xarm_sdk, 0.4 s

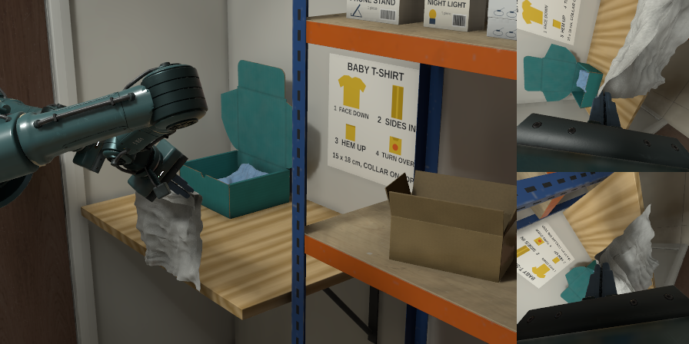R 487 -99 226, 74 18 -65, -67 18 -72, 2. L 485 132 231, 83 0 -56, -56 -7 -82, 2. Base. Camera -283 -1379 754, 57 76 -31, 80 -60 -1
right.set_servo_cartesian([487.2, -98.8, 225.8, -131.9, 14.8, -88.9])
right.set_gripper_position(15)
left.set_servo_cartesian([484.6, 131.6, 230.7, -124.3, -3.6, -87.8])
left.set_gripper_position(13)
base.move(0.0, 0.0, 0.0)

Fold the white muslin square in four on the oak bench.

right.set_servo_cartesian([497.8, -98.7, 187.6, -133.4, 14.9, -88.9])
left.set_servo_cartesian([499.8, 132.3, 194.4, -125.7, -3.5, -88.0])
left.set_gripper_position(0)
